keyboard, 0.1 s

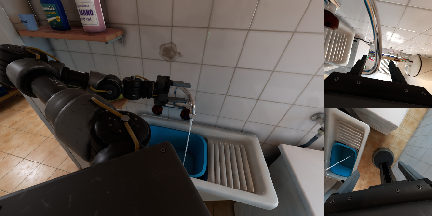R 294 186 78, 0 100 0, 38 0 -92, 110. L 93 313 477, 98 17 10, 17 -99 -1, 62. Camera 1493, 0 63 77, 100 0 0

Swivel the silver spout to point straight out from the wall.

L> d8 f1 s1 l1
